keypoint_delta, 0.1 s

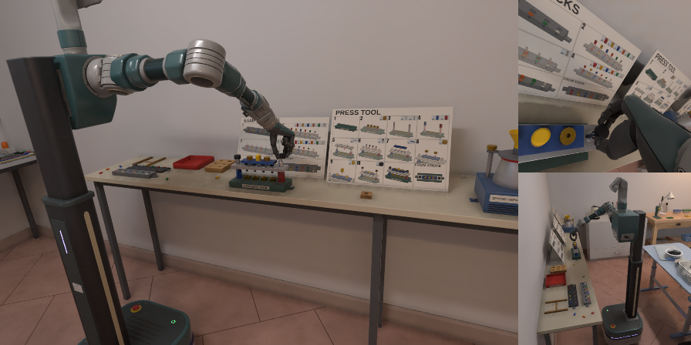R 63 320 1172, 1 100 -1, 82 0 57, 20, tips 15 28 124, 23 62 125, 6 63 125, -10 43 56, -22 42 51. Base. Camera 457, -2 31 95, 100 8 0

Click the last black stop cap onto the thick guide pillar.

R500498500513501509488501492t500509498i500497499m500495498r500500500l500500500 B500500500
